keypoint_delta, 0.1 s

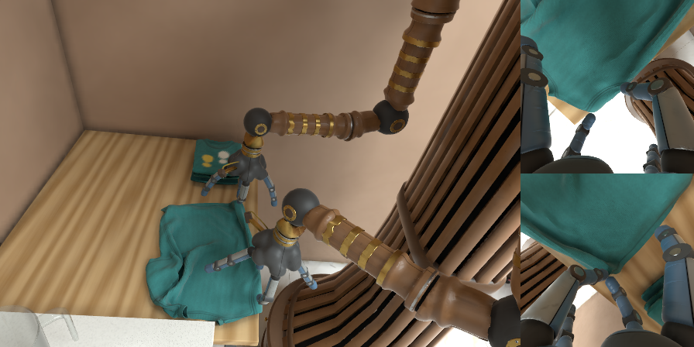R 23 769 805, -10 99 -6, -2 6 100, 0, tips 0 -11 176, 116 0 177, 0 8 175, -116 0 177. L 93 777 507, -19 98 -1, -2 1 100, 74, tips 0 46 179, 142 0 161, 0 -47 178, -144 0 159. Camera 827, 7 63 77, 99 -12 0

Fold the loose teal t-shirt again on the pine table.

R500500500t500500500i500500500m500500499r501500500 L491507498502499493500500509t500495500i504500496m500504500r498500498
